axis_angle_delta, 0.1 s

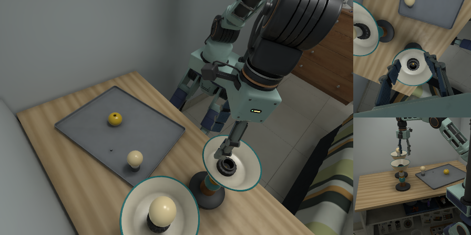R 562 271 319, 2 0 -100, -82 -58 -1, 69. Camera 859 290 667, -59 -29 -75, -60 78 17

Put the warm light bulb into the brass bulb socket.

position: 2.1 -4.7 -2.0; rotation: -0.02 0.02 1.00 21.6
